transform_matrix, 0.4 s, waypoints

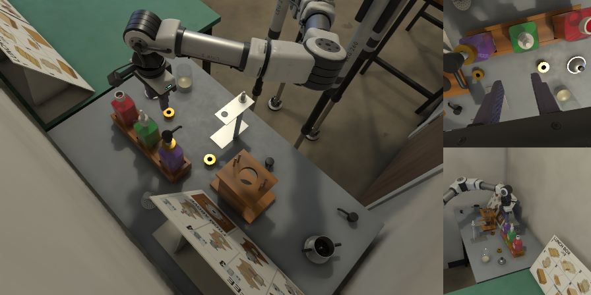R 760 -86 232, 1 1 -100, -1 -100 -1, 40. Base. Camera 1008 329 899, -36 -27 -89, -69 72 6
matrix: 1.000 -0.014 0.007 0.760 -0.014 -1.000 0.006 -0.086 0.007 -0.006 -1.000 0.232; gripper: 0.040
base: 0.000 0.000 0.000

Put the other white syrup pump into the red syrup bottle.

matrix: 1.000 -0.010 -0.001 0.616 -0.010 -1.000 0.005 0.002 -0.001 -0.005 -1.000 0.233
